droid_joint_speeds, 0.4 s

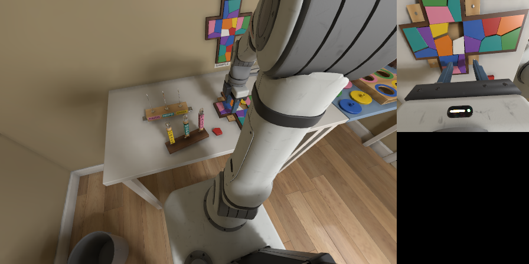R joints 24 2 126 0 51 68, 395 -148 52, 1 0 -100, -100 4 -1, 48. Torso joints 307. Camera -8 128 527, 54 -18 -82, -31 -95 0

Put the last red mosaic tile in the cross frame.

[-0.09, -0.16, 0.17, -0.01, -0.02, -1.65, 0.56, 0.000]
